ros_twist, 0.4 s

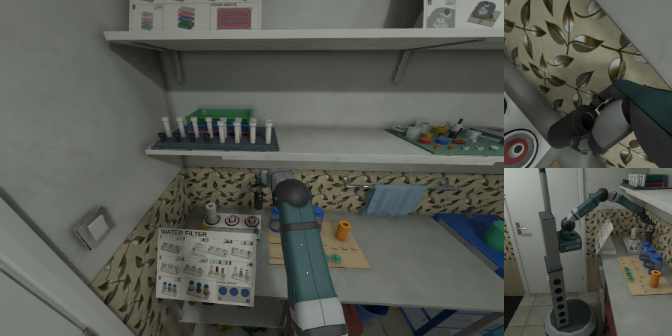R 770 -101 208, 2 -1 -100, 99 -16 2, 32, tips 15 15 124, 15 78 125, 6 45 63. Base. Camera 27 149 847, 83 -23 -50, -27 -96 0

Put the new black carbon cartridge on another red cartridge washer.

twist: {linear: {x: -0.001, y: 0.235, z: 0.004}, angular: {x: 0.00, y: 0.03, z: 0.33}}
gripper: {position: 0.016}
thumb: {thumb_x: 0.000, thumb_y: 0.000, thumb_z: 0.000}
index: {index_x: 0.000, index_y: 0.000, index_z: 0.000}
middle: {middle_x: 0.000, middle_y: 0.000, middle_z: 0.000}
cmd_vel: {linear: {x: 0.000, y: 0.000}, angular: {z: 0.000}}
